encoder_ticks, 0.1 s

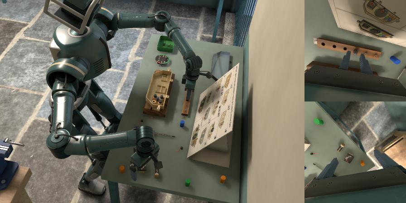R joints 84 75 -76 92 -91 99 -134, 438 -453 144, 0 1 -100, -49 -87 -1, 110. L joints 94 15 -105 67 -80 79 -129, 552 69 64, -1 -1 -100, 1 -100 1, 28. Torso joints 378. Base. Camera 579 -1102 1256, -12 66 -74, 98 21 3
3007,2900,1185,3098,1016,3171,527,110,3118,2214,850,2814,1137,2941,586,28,378,0,0,2048

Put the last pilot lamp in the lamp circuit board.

3007,2900,1185,3098,1016,3170,527,110,3107,2216,847,2824,1128,2925,594,23,378,0,0,2048
